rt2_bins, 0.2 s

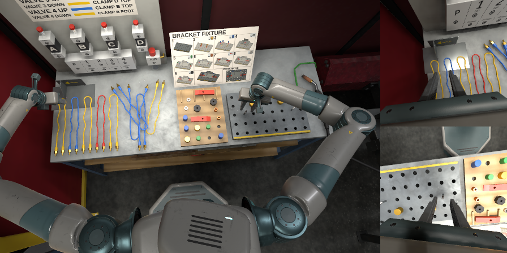R 553 -319 90, 0 -1 -100, 26 97 -1, 41. L 657 580 108, 31 0 -95, 1 -100 0, 34. Base. Camera 146 15 1199, 29 -4 -96, -9 -100 2

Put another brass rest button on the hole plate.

0 120 164 128 128 128 128 173 128 128 128 128 128 128 187 128 128 128
